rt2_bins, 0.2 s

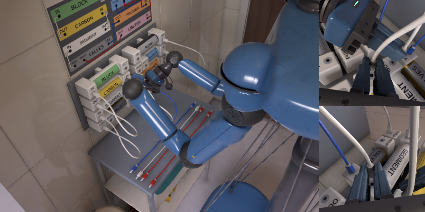R 610 36 989, 42 67 -61, 0 67 74, 13. L 610 43 1057, 52 -65 -55, 0 65 -76, 13. Base. Camera -60 728 1831, 45 -56 -70, -81 -59 -5

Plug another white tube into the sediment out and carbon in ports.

0 132 129 127 128 128 128 255 131 128 128 127 129 128 255 128 128 128
